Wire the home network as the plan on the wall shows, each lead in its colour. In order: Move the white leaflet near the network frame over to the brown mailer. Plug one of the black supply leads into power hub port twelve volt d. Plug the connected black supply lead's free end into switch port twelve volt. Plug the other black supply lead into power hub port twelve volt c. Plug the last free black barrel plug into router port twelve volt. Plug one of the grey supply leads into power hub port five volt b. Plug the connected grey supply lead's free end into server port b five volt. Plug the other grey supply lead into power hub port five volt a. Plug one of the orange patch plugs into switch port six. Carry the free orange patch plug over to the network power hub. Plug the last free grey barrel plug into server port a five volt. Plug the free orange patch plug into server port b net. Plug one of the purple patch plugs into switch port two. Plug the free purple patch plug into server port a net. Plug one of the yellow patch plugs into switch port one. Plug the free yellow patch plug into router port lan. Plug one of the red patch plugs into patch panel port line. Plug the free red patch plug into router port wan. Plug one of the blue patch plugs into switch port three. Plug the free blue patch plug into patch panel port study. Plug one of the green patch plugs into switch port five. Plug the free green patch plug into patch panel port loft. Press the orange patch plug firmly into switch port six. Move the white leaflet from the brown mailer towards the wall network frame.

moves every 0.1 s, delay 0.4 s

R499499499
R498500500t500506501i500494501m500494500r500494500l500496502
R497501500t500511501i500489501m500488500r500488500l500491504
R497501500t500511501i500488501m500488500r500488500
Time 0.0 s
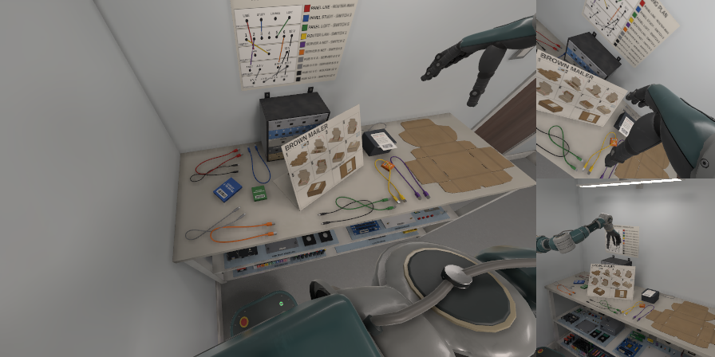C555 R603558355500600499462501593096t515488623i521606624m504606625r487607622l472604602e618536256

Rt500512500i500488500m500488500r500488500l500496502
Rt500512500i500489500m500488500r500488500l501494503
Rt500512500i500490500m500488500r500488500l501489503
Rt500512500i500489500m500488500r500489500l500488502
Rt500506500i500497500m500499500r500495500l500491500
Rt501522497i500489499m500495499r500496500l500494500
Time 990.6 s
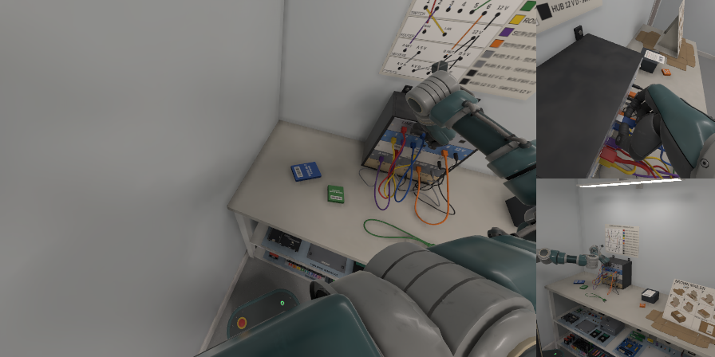C555 R621604363509592539594506465003t518534607i518558609m507546563r490543555l478542550e616564274

R500499501499500496500
hold
R500498502
hold
R500499501
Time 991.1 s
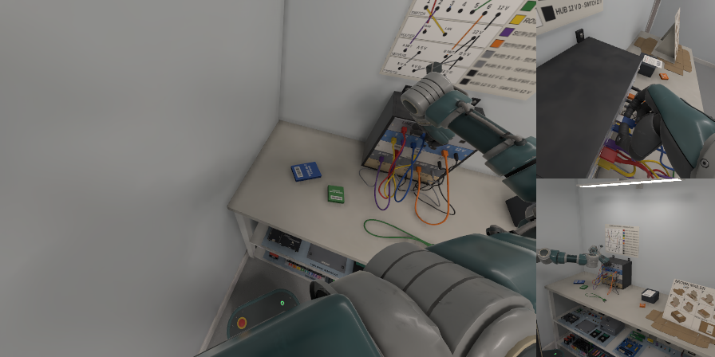C555 R621604363514592537594500465003t519534607i518557609m507546563r490543555l478542550e616562275

R500499501
hold
hold
R500499500
R499499499501500501500t502519489
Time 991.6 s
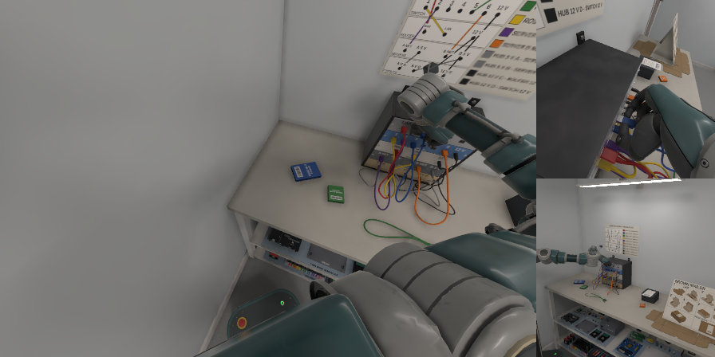C555 R621604363516592536594497465003t518534607i518557609m507546563r490543555l478542550e615561276

R499499498501500502500
hold
R498499497500500501500t501517491i504483488
Rt501512494i503486491m500500499r500501500
R499499498t500509496i502489493
hold
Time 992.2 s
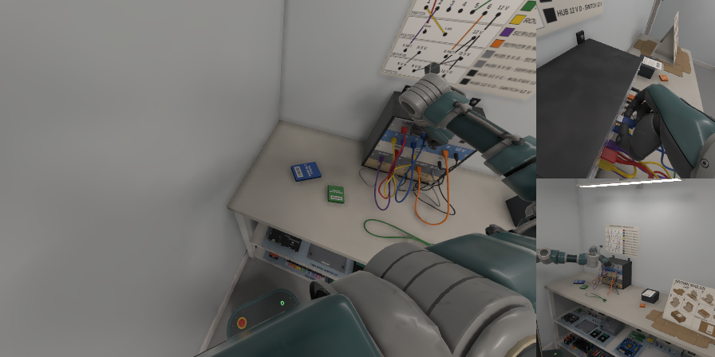C555 R621604363515592537594499465003t518534607i518557609m507546563r490543555l478542550e615562275

hold
Rm500500501
hold
hold
hold
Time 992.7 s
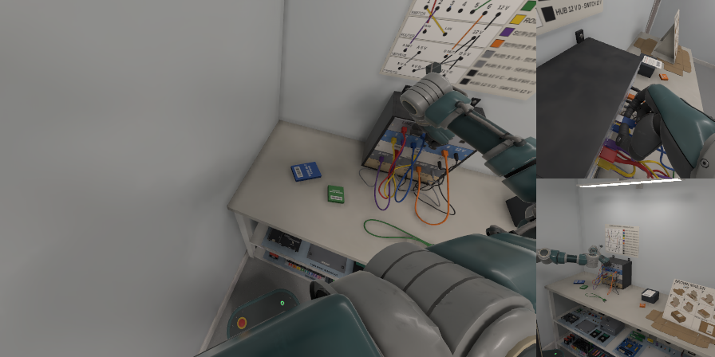C555 R621604362514592537594500465003t518533607i518557609m507546562r490544556l478542550e615562275

hold
R499499500499500498500
R500498501499500496500
R500498502498500494500
R500498501498500494500t501510495
R500499501500500499500t502512494i503487492
R500500500502500506500t502514492i503485490
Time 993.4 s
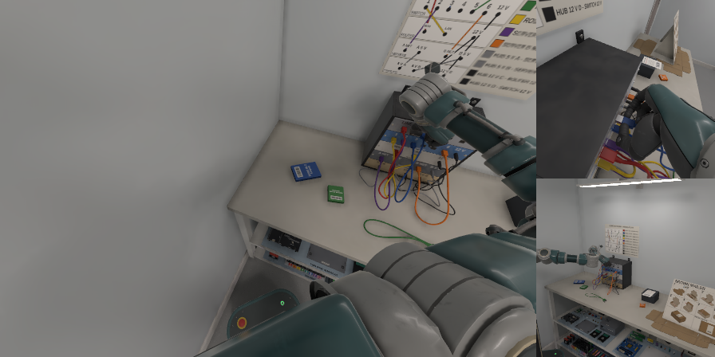C555 R621604363516592536594498465003t518533607i518557609m507546563r490544556l478542550e615562275

R500499500504500510500t503516492i504484489
R500499500504500511500t503518490i504482488
R500499500504499510500t503519489i504481487
R500499500504499509500
R500499500504500507500t503520488
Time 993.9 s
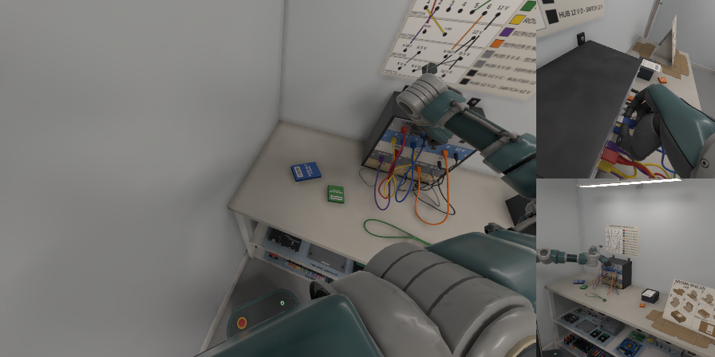C555 R622604363516592536594498465003t517533607i519557609m507546563r490544556l478542550e615561276

R499500501503500505500
R499499501500500501500
R499499501499500497500
R499499501499500496500
hold
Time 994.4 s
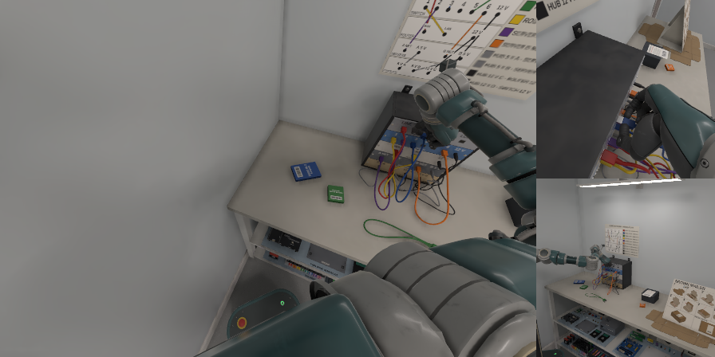C555 R621604363502591542593513466004t517533607i518557609m507546563r490544556l478542550e616566272

R499499501
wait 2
R499499501499500499500
R499498500499500497500
R499498500498500496500
R499497500498500496500
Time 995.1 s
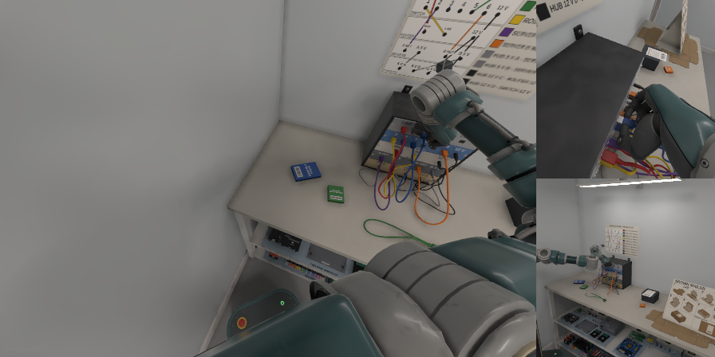C555 R621604363506591541593510465004t517533607i518557609m507546563r490544556l478542550e616565273

hold
R499497501
hold
R500497501
hold
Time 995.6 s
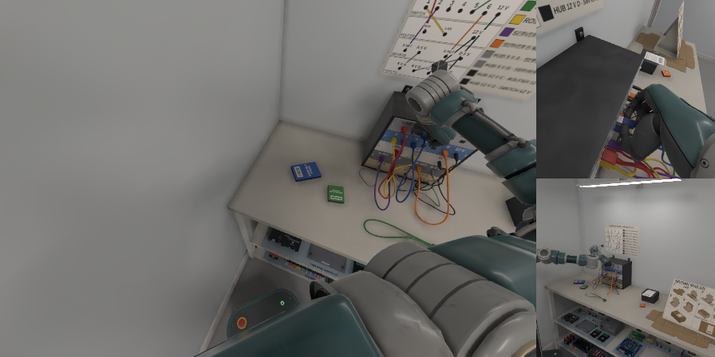C555 R622603363510592538594504465003t517533607i518557609m507546563r490544556l478542550e615564274

hold
hold
hold
R499498501t505525484i506477482r500499500
R499499501t505526482i506476480
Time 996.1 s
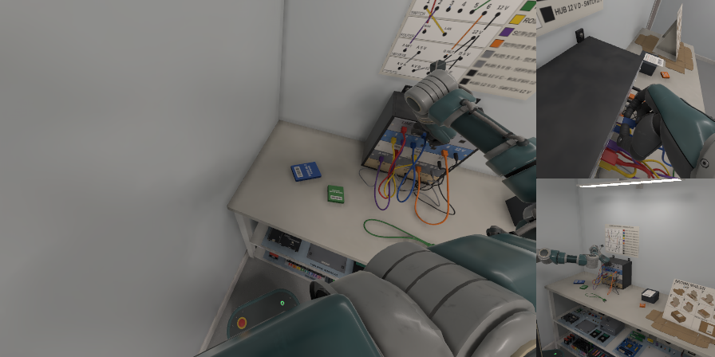C555 R622603363511592538594503465003t516534607i518557609m507546563r490544556l478542550e615563275

R499499501500500499500
R499499502
hold
R500498502501500501500
R500498503
hold
